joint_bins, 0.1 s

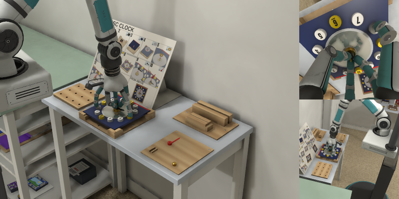R joints -9 45 121 9 9 -24, 482 76 58, 7 4 -100, 91 42 8, 13, tips 0 -6 140, 80 -22 148, 10 17 148, -7 16 147, -76 -22 148. Torso joints 787. Base. Camera -260 -1207 923, 50 71 -49, 81 -58 -1

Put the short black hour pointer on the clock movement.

127 129 125 121 134 136 38 128 122 130 137 124 124 130 129 128 126 130 128 119 124 125 128 128 128 128
